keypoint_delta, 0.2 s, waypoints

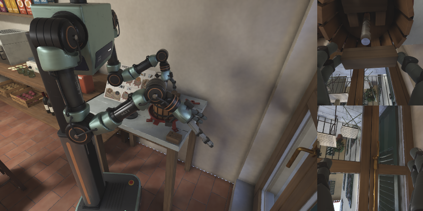R 177 405 483, 78 62 -9, 6 8 100, 126, tips 0 -75 146, 12 74 147, -12 74 147. L 82 505 956, 24 96 -14, 58 -3 81, 94, tips 0 53 145, 12 -61 147, -12 -55 147. Base. Camera 730, 1 53 85, 100 -2 0

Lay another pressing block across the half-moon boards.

R499501499499499500500499499t500500500 L500506498492501488508499512t500493500i500500500m500509501 B500501500
